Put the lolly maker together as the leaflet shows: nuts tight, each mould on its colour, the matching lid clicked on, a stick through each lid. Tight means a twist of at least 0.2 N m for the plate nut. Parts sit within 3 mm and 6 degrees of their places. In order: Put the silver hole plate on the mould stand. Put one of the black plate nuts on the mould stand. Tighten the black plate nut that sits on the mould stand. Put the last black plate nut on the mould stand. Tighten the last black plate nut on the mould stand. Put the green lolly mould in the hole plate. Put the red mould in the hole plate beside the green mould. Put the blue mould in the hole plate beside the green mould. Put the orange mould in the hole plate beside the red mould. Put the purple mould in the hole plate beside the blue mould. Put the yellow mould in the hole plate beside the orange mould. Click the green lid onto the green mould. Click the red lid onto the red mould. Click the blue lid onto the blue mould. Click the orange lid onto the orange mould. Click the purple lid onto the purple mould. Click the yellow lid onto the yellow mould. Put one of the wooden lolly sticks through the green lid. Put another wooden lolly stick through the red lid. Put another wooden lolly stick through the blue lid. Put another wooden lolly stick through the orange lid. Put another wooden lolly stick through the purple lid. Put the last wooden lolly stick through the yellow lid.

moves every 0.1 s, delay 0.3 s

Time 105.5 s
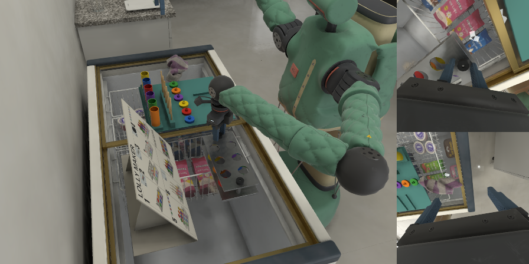C541 R453659654500600500468500595110e554615730 L520711482500600500556500583037e601650386

L501499499500500500511
hold
hold
L501498500
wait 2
L501496499
L501491499e498495502
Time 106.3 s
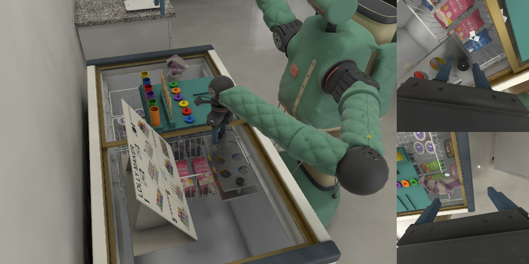C541 R453659654500600500468500595110e554615730 L520711482500600500556500583048e601650386

L498481502e495490504
L493471506500499500500e490486507
L483466511500498500500e479484513
L471467517500497500500e468483519
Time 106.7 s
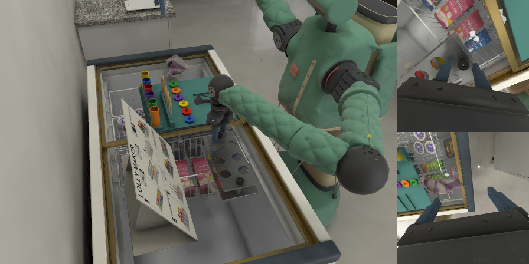C541 R453659654500600500468500595110e554615730 L519709482500600500556500583048e601647387

L462471523e458483525
L459477525500498500500e456485528
L458479526e456488529
L457480527500498501500e456488532
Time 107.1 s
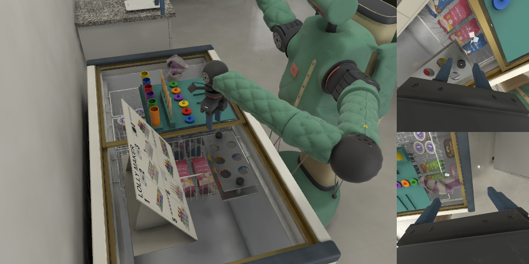C541 R453659654500600500468500595110e554615730 L512697487500600500554500584048e594642391

L457481526e458489533
L457482526500499501500
L457484526500499501500
L456486526500498501500
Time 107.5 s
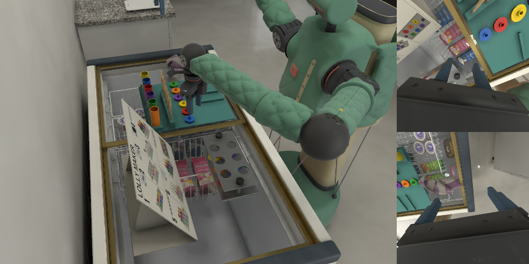C541 R453659654500600500468500595110e554615730 L494689498501600500552500586048e578635403

L455489528e460496540
L455493528500498501500e461498542
L459502525500498501500e464503539
L464515522500498501500
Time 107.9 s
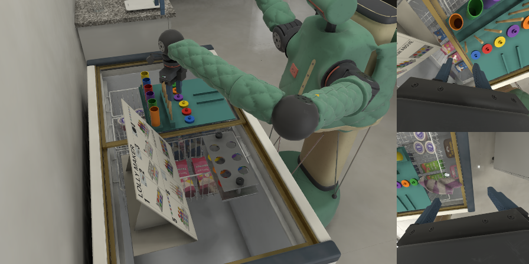C541 R453659654500600500468500595110e554615730 L473682511500600500550500587048e558631421

L473525516501498501500
L485530508
L494525502
L499517501
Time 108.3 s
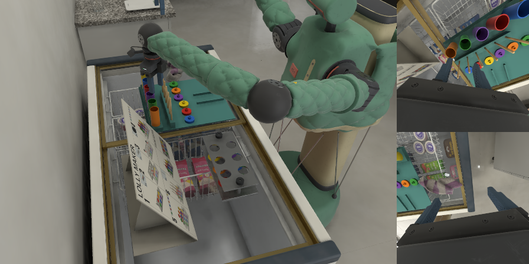C541 R453659654500600500468500595110e554615730 L458683521500600500548500588048e549631432

L501507501
L501502500
hold
L501499499
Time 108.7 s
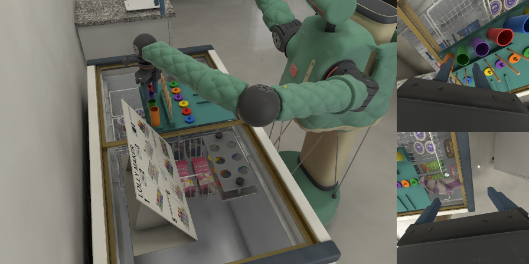C541 R453659653500600500468500595110e554615730 L453695523500600501547500588048e544637434

hold
L502502499
L502507499
L501515499e493508505
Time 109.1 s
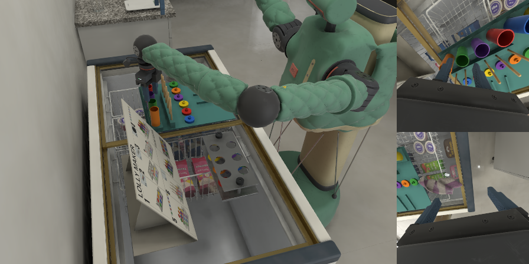C541 R453659654500600500468500595110e554615730 L453695523500600500547500588048e544638434

L501522500
L501521500
L502515499
L501507499500500500500
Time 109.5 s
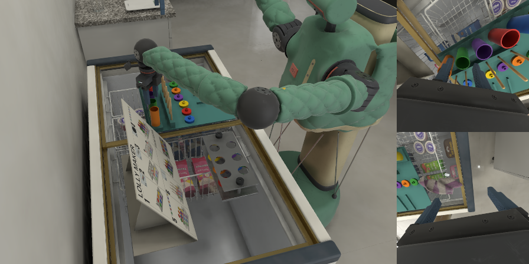C541 R453659654500600500468500595110e554615730 L453700523500600500547500588048e544639434

L502503500
hold
hold
hold
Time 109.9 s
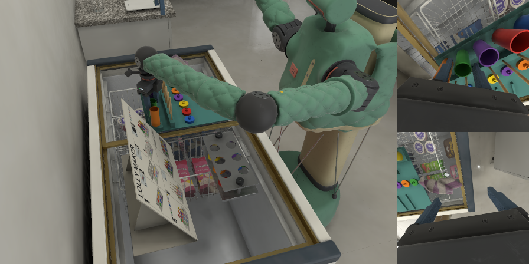C541 R453659654500600500468500595110e554615730 L453706523500600500547500588048e543642434

L501498499500500500460
L501498499500500500460
L501498499500500500460
L501499500500500500460
L501499500500500500490
L501499500500500500490
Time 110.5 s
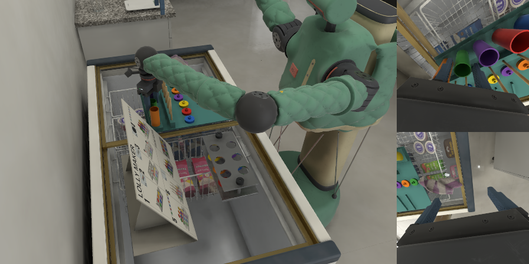C541 R453659654500600500468500595110e554615730 L453706523500600500547500588042e543642434

L501495499500500500490
L502489499
L502478499
L502467499
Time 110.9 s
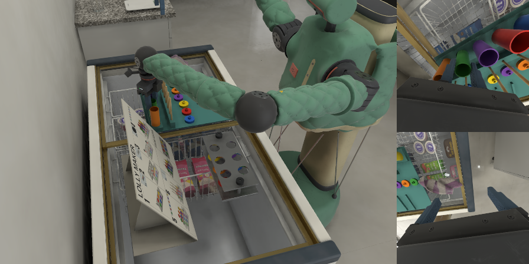C541 R453659654500600500468500595110e554615730 L453706523500600500547500588033e543642434

L503455498e502482507
L505447496500499500500e505477506
L510442491500497500500e509477502
L516444486500496500500e513479496
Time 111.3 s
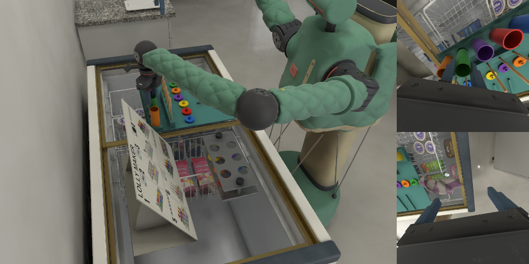C541 R453659654500600500468500595110e554615730 L453698523500600500547500588033e544639434

L523452478500495500500e519482488
L530460471500495500500e524486480
L537473465500495500500e529493472
L542485461500496500500e533498467
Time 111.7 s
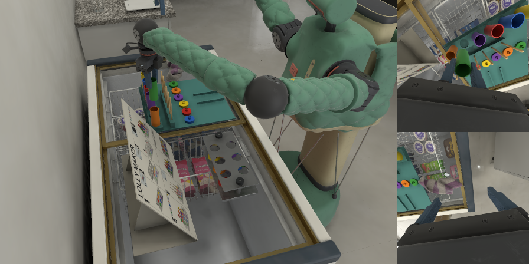C541 R453659654500600500468500595110e554615730 L458674519500600500543500590033e552626431

L543499460500496499500e534505465
L544506459500496499500e536509464
L544510460500497499500e536513465
L543511460500497499500e538514466
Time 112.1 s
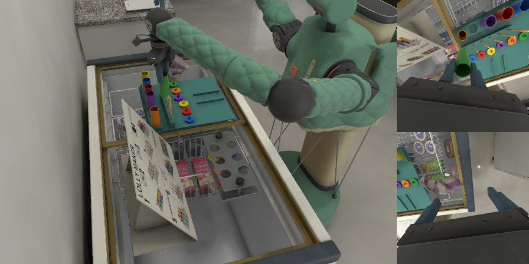C541 R453659654500600500468500595110e554615730 L470665507499600500537500593033e563623421

L543511460500497500500e539515468
L543511460500497500500e540516470
L544511459500497499500e542518471
L542511461500497499500e542518474
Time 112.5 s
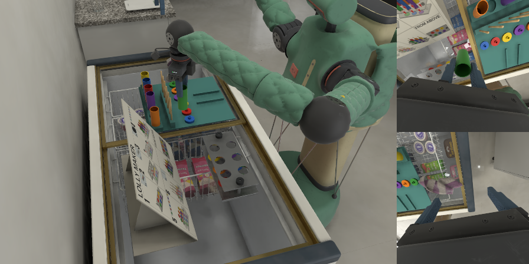C541 R453659654500600500468500595110e554615730 L490669488500600500532500595033e586628401

L543512460500497500500e546519475
L543512460500497500500e547520477
L544512459500497499500e549522478
L543513459500496499500e548524481
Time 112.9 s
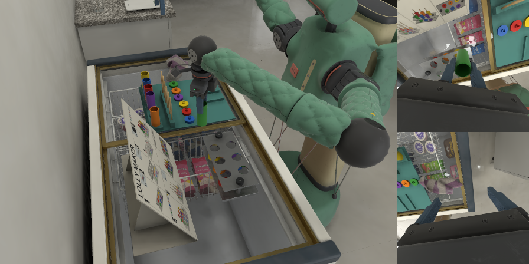C541 R453659654500600500468500595110e554615730 L505673473500600500529500596033e601633391

L542515460500495500500e550526483
L541518462500495500500e548526487
L536522467500496499500e543526489
L526524476500497499500e530522493
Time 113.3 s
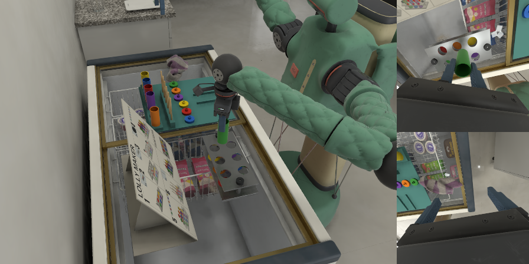C541 R453659654500600500468500595110e554615730 L523679456500600500524500597033e623642381

L516522485499498500500e518515496
L508515493e508508498
L503508498
hold
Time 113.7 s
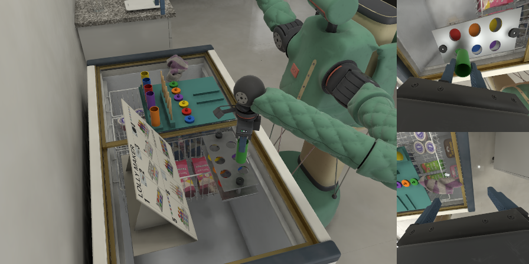C541 R453658654500600500468500595110e554615730 L537690442500600501518499598033e644654376

hold
hold
L502504500
L502509501
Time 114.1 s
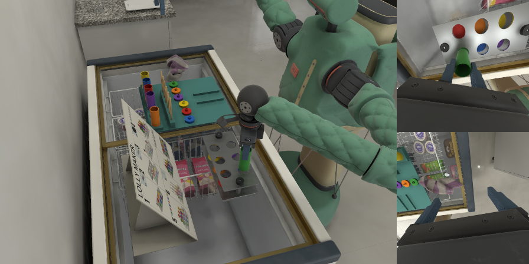C541 R453659654500600500468500595110e554615730 L538693441500600500517500598033e645655376

L502514500
L501517500
L501522500
L501525500
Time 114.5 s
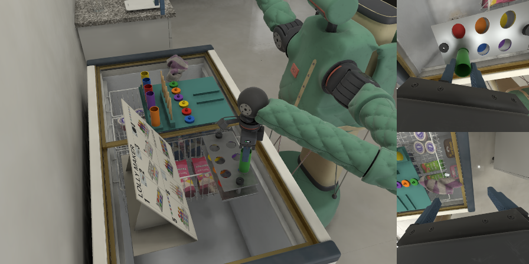C541 R453659654500600500468500595110e554615730 L539697441500600500517500598033e646656376

L501521500
L501513500e497501500
L501505500
hold
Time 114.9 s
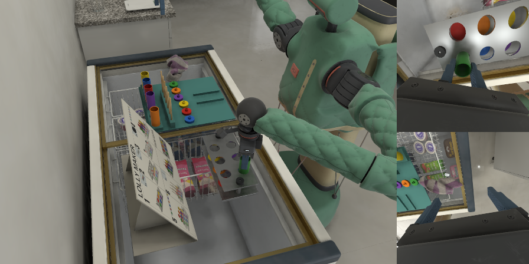C541 R453659654500600500468500595110e554615730 L539705441500600500517500598033e646659375

hold
hold
hold
L501499500501500500514
hold
